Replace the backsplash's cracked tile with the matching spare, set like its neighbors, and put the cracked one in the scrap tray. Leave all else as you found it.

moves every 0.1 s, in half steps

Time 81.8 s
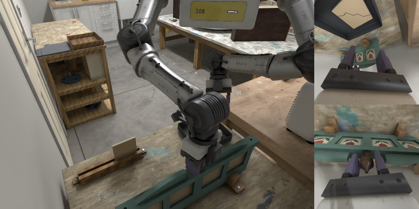C535 R528610336500600500564500577040e485549405 L561617410500582443594480472056e610553377

R500500500500382500500
R499498498500390500460
R500500500500432500500
R501500502500474500500
hold
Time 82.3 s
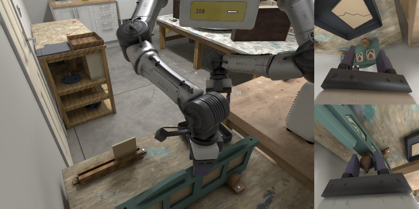C535 R528610336500600500494500600040e485547404 L561617410500582443594480472056e610553377

hold
hold
hold
hold
R500500500500550500500
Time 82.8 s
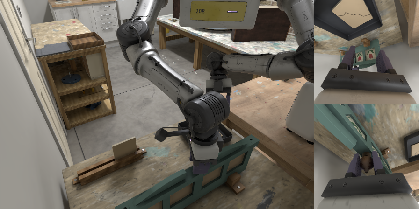C535 R528610336500600500498500600030e485547404 L561617410500582443594480472056e610553377

R500500500500600500500
R500500500500616500500e501506502
R500500500500618500500
R500500500500618500500
R500500500500618500500
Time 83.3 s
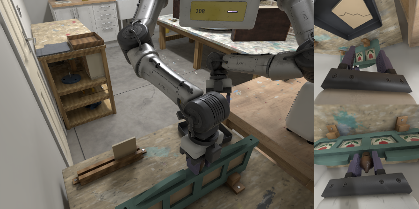C535 R528610336500600500588500547030e485550405 L561617410500582443594480472056e610553377

R500500500500618500500e502508503
R500500500500618500500
R500500500500618500500
R500500500500620500500
R500500500500618500500e502510503
